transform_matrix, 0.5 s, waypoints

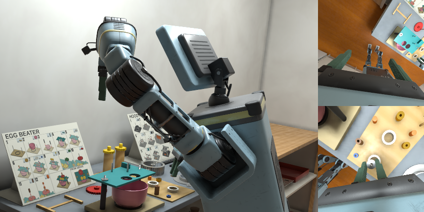R 298 -449 920, 23 12 -97, 49 -87 1, 25. L 406 160 1334, 0 0 -100, 0 -100 0, 110. Base. Camera -104 1510 1544, 24 -96 -16, -96 -26 9
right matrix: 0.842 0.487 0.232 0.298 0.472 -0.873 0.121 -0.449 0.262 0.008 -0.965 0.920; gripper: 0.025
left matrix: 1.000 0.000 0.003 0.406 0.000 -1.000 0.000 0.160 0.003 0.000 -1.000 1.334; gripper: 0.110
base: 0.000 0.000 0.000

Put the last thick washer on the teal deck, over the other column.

right matrix: 0.688 0.702 0.187 0.385 0.678 -0.713 0.179 -0.341 0.259 0.004 -0.966 0.996; gripper: 0.000
left matrix: 1.000 0.001 0.001 0.406 0.001 -1.000 0.000 0.161 0.001 0.000 -1.000 1.332
